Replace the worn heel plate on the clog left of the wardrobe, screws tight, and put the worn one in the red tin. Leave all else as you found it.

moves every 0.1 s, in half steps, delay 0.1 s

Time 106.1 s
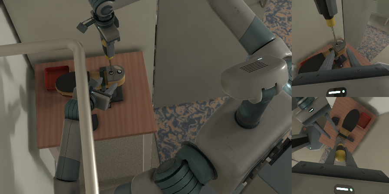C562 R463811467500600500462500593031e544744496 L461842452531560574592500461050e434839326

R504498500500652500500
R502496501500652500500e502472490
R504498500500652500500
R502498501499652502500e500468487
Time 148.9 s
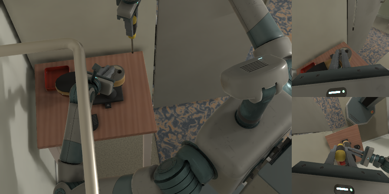C562 R485793477500600501465501406031e563743507 L462840466528559576594500466011e435840341

L444526398500466500500
L441558399500464500500
L445588413500464500500
L448606427500464500500
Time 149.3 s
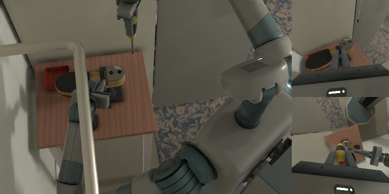C562 R485793477500600501465501406031e563743507 L453844451514559579599500483011e435841324

L449620441500464500500
L452626452500464500500
L452630463499464502500
L453630472499464502500
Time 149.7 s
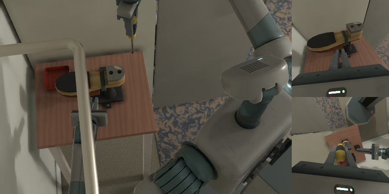C562 R485793477500600501465501406031e563743507 L445863442499559581600499502011e445847307

L461614479499468502500
L470594484499474502500
L482562491
L492536497
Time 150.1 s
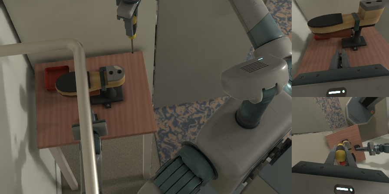C562 R485793477500600501465501406031e562743507 L438880439485559580598499518011e458856302

L498516499
hold
L503502499
hold
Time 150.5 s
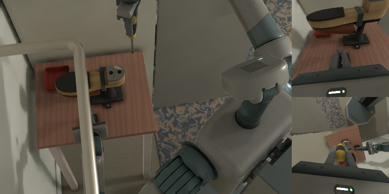C562 R485793477500600501465501406031e562743507 L438884438483559579598500521011e461858302

hold
hold
L503504499
L503510497
L503516497
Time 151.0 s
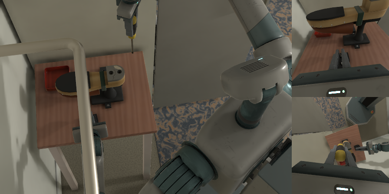C562 R485793477500600501465501406031e562743507 L438884438484559579598500520011e461858302

L503518499
L503516499
L502512501
hold
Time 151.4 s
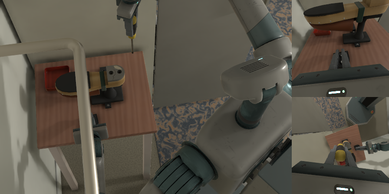C562 R485793477500600501465501406031e562743507 L438888438484559579598500520011e462859301

hold
hold
hold
L503498499500500500510
L503498499500500500508
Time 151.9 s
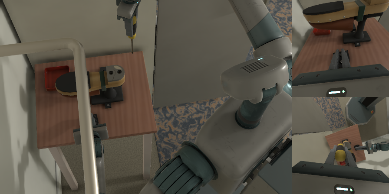C562 R485793477500600501465501406031e562743507 L438888438484559579598500520011e463859301

hold
hold
L503492499e492496504
L503480499e488494504
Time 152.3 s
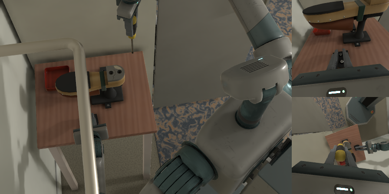C562 R485793477500600501465501406031e562743507 L438888438484559579598500520019e463859301

L506456502496500500500e475488514
L511428504488500498500
L520400510478502496540
L529382513468502495540
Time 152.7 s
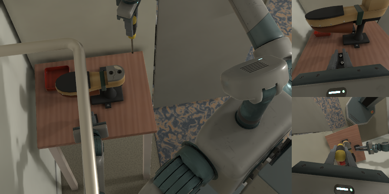C562 R485793477500600501465501406031e562743507 L438883438484561578598500520019e460858303

L536372518462504492540
L542370520460504494529
L546370526458504493500
L551374534458504493500
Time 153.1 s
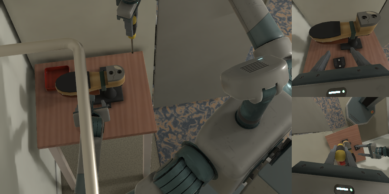C562 R485793477500600501465501406031e562743507 L443865441487574566598500519088e447852320

L559386548456504492500e436406713
L569404566456506492500e441378711
L576430582455506494500e449360696
L580460594455504494500e467354682
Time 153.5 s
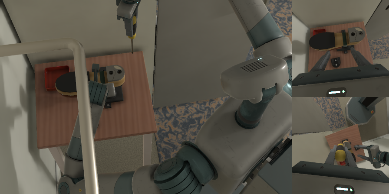C562 R485793477500600501465501406031e562743507 L451847448492587548598500517088e436840352

L579486593458504493500e486364659
L572506587462502492500e501382635
L556514568472502494500e507410596
L534516540e503440555
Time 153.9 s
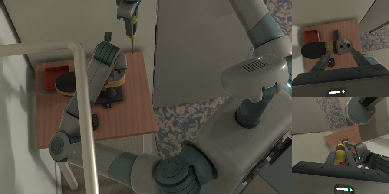C562 R485793477500600501465501406031e563743507 L463843463496597526599500515088e432818379

R501496496 L516512519e496466518
L505508504e489476500
Le491482497
hold
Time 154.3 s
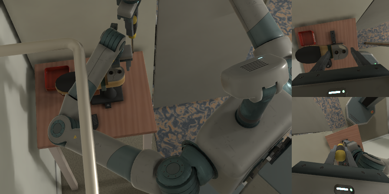C562 R485793477500600501465501406031e563743507 L468845468497598519599500515088e432809385

hold
hold
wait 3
L501498496
hold
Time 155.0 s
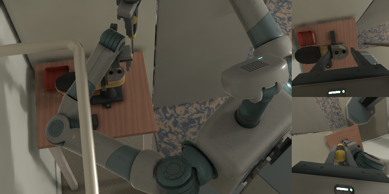C562 R485793477500600501465501406031e563742507 L467846468498598519599500514088e432808385

hold
hold
L501508496e497498497
L500518494e494496493
L500524494e492492493
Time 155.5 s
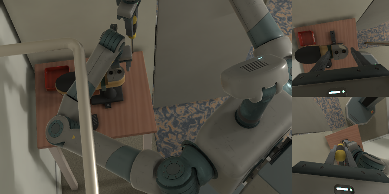C562 R485793477500600501465501406031e563742507 L467846468498598519599500514088e431808385

L501522496e494492493
L501514498e495492496
hold
hold
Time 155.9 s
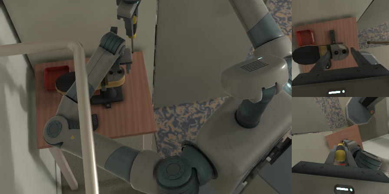C562 R485793477500600501465501406031e563742507 L467849467497598519599500514088e430807383

L501500498500500500477
hold
hold
L503498497
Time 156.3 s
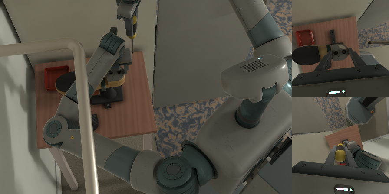C562 R485793477500600501465501406031e563743507 L467850467498598519599500515071e430806383

hold
L503498497499500502490
hold
hold
L501498498500500500500
